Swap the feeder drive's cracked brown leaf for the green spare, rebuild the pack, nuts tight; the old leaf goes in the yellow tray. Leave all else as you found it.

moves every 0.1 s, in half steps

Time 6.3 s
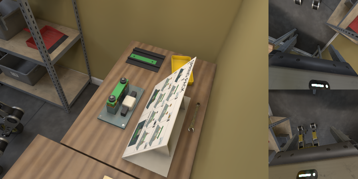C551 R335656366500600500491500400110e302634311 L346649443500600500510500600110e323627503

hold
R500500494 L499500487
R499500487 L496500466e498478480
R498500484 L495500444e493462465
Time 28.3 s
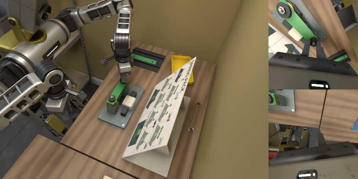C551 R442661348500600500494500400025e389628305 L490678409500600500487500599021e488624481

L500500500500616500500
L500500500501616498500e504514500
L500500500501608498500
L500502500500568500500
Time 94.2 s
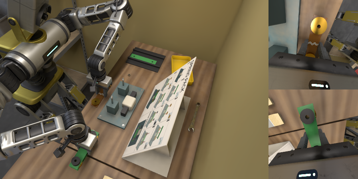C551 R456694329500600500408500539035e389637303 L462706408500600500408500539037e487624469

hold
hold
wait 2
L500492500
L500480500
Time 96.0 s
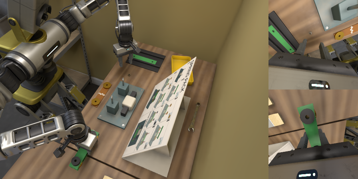C551 R456694329500600500408500539035e389637303 L494686444500600500414500449044e478620512

L574506584500446500500e476520555
L572508583502448501500e477518545
L566510576503454499500e481518536
L559512567501458498500e486520529
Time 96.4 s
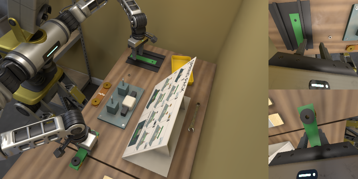C551 R456694329500600500408500539035e389637303 L509688461500600500439500421044e473624523

L550510557501464498500e493526523
L541510549502470501500e495524517
L532508539500476500500e495514511
L525506529501482498500e497510507
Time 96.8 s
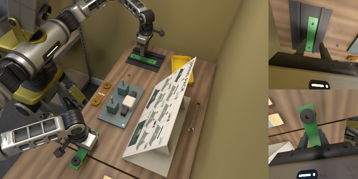C551 R456694329500600500408500539035e389637303 L518689471500600499457499410044e472629527

L517504518501488498500
L508502507
hold
hold
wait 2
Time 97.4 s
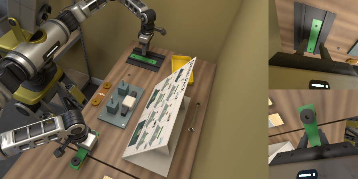C551 R456694329500600500408500539035e389637303 L519690473500600500460500408044e472630527

L495522502500500500460
L490546503500500500460
L488556504500500500471
L488552502
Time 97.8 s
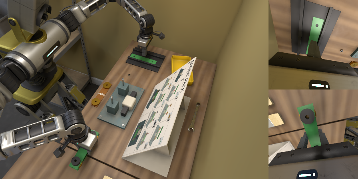C551 R456694329500600500408500539035e389637303 L517698473500600500460500408000e472633528

L493542501
L497530501e504520502
L499516502
hold
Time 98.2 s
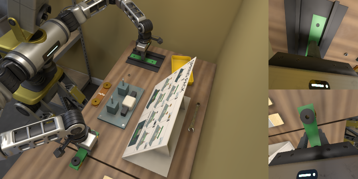C551 R456694329500600500408500539035e389637303 L517704473500600500460500408000e472636529

L503504508
L506504513
L507504516
L507504516
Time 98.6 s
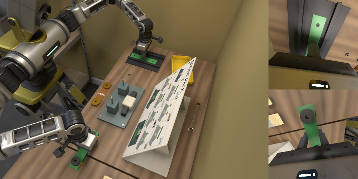C551 R456694329500600500408500539035e389637303 L517704475500600500460500408000e472636530

L504504512
hold
L500498504
L501492503502500501540
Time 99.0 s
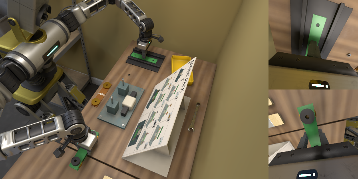C551 R456694329500600500408500539035e389637303 L518704476500600500460500408000e471637530

L500484500500500500540
L501478498500500500529
L500486500
hold
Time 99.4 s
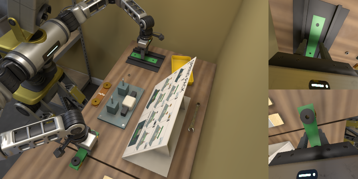C551 R456694329500600500408500539035e389637303 L518701476500600500460500408044e471636530

hold
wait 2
L499506502
L497512501
L497518501
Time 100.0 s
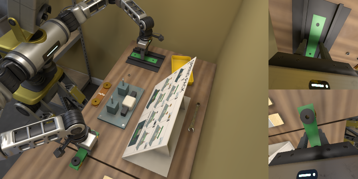C551 R456694329500600500408500539035e389637303 L518702476500600500460500408044e471636530

L500520500
L500514500
L500504500500500500460
L499500502500500500460
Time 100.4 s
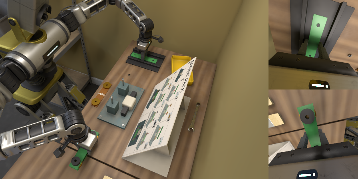C551 R456694329500600500408500539035e389637303 L518705476500600500460500408035e471637530

L500500500500500500465
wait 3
L500496500
L500480500
L498464499
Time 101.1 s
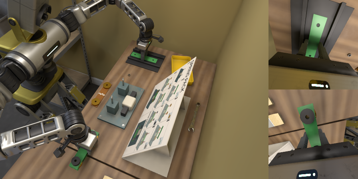C551 R456694329500600500408500539035e389637303 L518703476500600500460500408035e471637530

L495462491498506499500
L491468479500514500500
L488470467500522500500
L483468456500526500500
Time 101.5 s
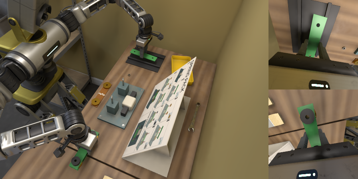C551 R456694329500600500408500539035e389637303 L516696472500600500452500412035e472634529

L478464448500532500500e515474474
L474462437500536500500e518468466
L470458425500542500500
L466454415500546500500
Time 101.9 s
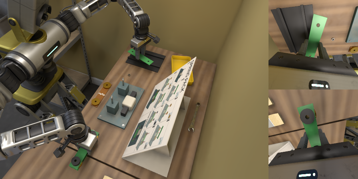C551 R456694329500600500408500539035e389637303 L510687459500600500430501429035e476628522

L463456410499548502500
L461458409499550502500
L462458407500550500500
L462460407498550499500e517464425
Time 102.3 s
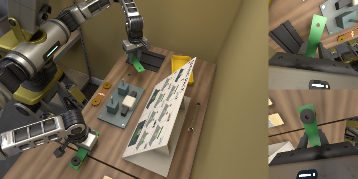C551 R456694329500600500408500539035e389637303 L502678439500600501409500459035e481622508

L461462404498550499500
L461466404500550500500
L462472407499548502500
L464476412499546502500
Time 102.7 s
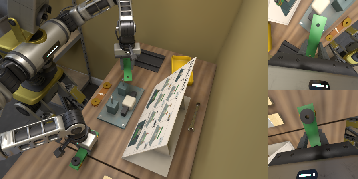C551 R456694329500600500408500539035e389637303 L494671418500600501400500496035e484616489

L466482419498540499500
L471490428498536499500
L475500438500532500500
L478510448500528500500
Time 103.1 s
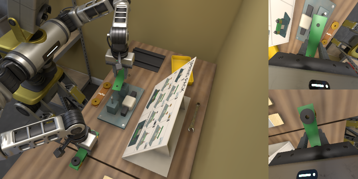C551 R456694329500600500408500539035e389637303 L487668402500600501403500524035e484616474

L483522461498526499500
L490530472498522499500
L495526485500512500500e502508486
L498518495500504500500e500500496
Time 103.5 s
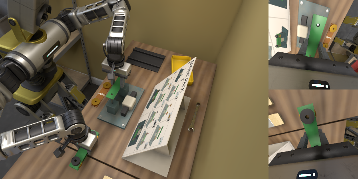C551 R456694329500600500408500539035e389637303 L484674395500600500408500539035e485618468

hold
hold
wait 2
L499500502
L499502502
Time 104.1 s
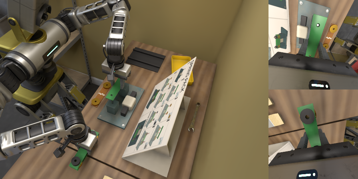C551 R456694329500600500408500539035e389637303 L484675396500600500408500539035e485618468

L500506500
L500508500
L500510500
L500510500
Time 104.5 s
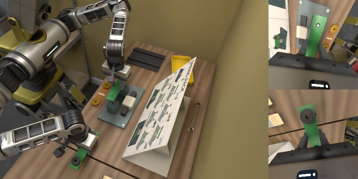C551 R456694329500600500408500539035e389637303 L484677395500600500408500539035e485619468

L499510502
L499508502
L499506502
L501504503
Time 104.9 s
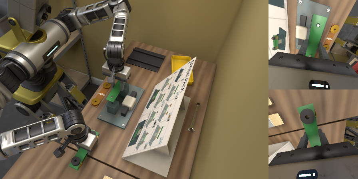C551 R456694329500600500408500539035e389637303 L484678396500600500408500539035e486620468

L499502502
L496502498
L497502497
L500500496
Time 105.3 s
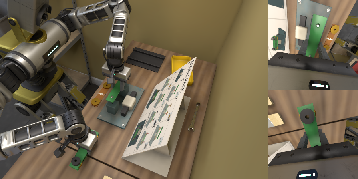C551 R456694329500600500408500539035e389637303 L484679396500600500408500539035e486620468

L503500499
L504500502
L501502503
L497502503
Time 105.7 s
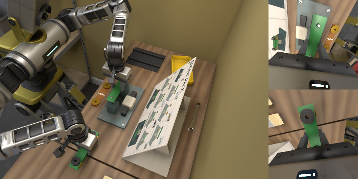C551 R456694329500600500408500539035e389637303 L484679396500600500408500539035e486620468

L496502500
L499500497
L501500498
hold
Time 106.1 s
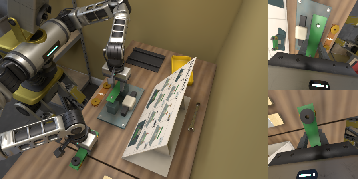C551 R456694329500600500408500539035e389637303 L484679396500600500408500539035e486620468

L502502501
L500504500
L499506502
hold
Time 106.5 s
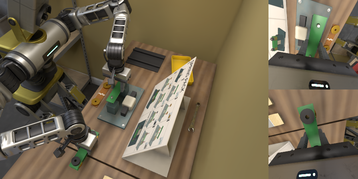C551 R456694329500600500408500539035e389637303 L484680396500600500408500539035e486621468

L500500500
hold
hold
L500514500
L500530500
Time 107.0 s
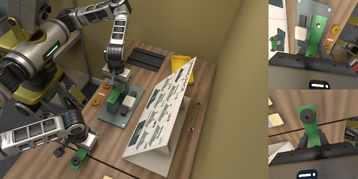C551 R456694329500600500408500539035e389637303 L484682395500600500408500539035e486621468

L500536500
L500532500
L500522500
L500514500
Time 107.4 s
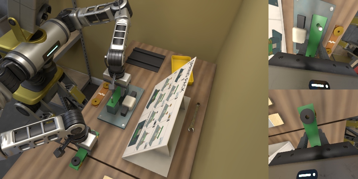C551 R456694329500600500408500539035e389637303 L484688395500600500408500539035e487624467

hold
L500502500500500500519
hold
hold
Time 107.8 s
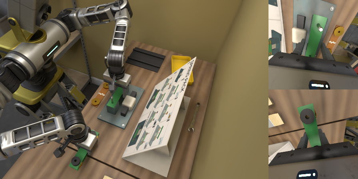C551 R456694329500600500408500539035e389637303 L485689395500600500408500539054e487625467

hold
L499496502
L499480502
L500460500500500500506
L496434500
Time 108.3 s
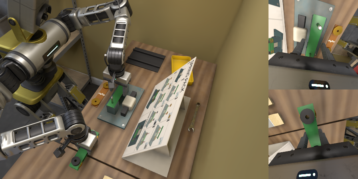C551 R456694329500600500408500539035e389637303 L485685396500600500408500539060e487623467

L489414500
L481406499
L467412497e476454497
L447442498e478460495
